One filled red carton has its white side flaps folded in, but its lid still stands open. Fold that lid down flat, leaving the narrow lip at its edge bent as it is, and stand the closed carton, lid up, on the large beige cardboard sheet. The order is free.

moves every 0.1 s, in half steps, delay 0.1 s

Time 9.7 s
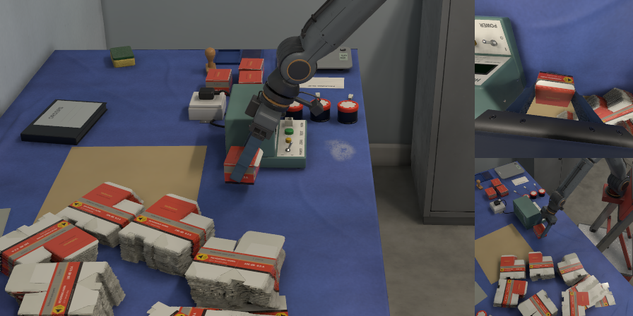C529 R491712623457590508482500402081e602578613

R405498514500504500500
R399498520500504500500
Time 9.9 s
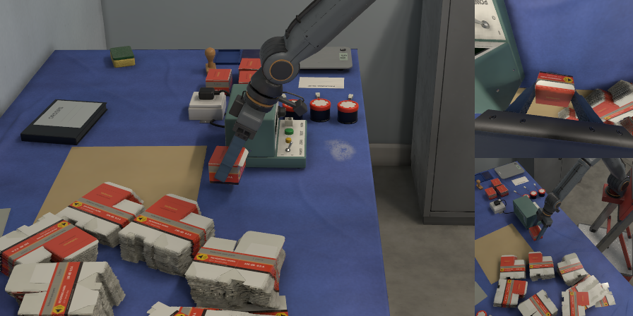C529 R482712624458590509481500402081e597582613

R400500530500504502500
R403498538500504502500
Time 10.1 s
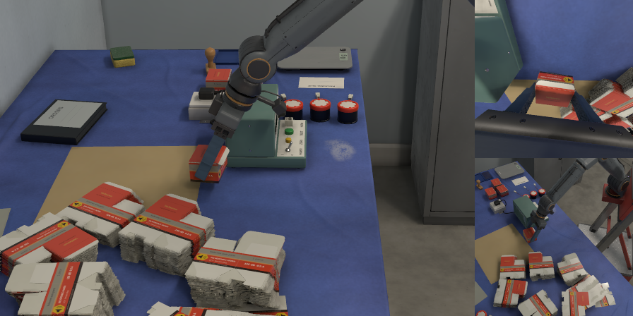C529 R471712627458590509479500402081e590587614

R410498547500504502500
R412500553500504502500
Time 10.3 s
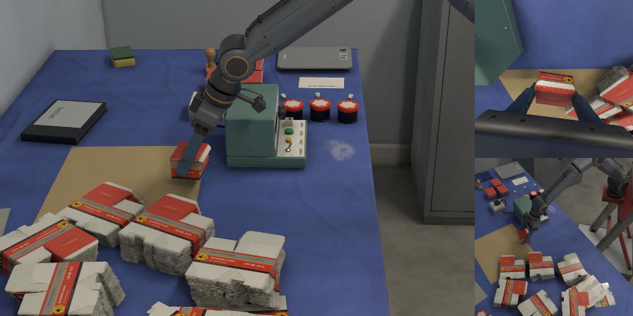C529 R461712631458590510478500403081e584593615

R422508552
R437518541500502502500
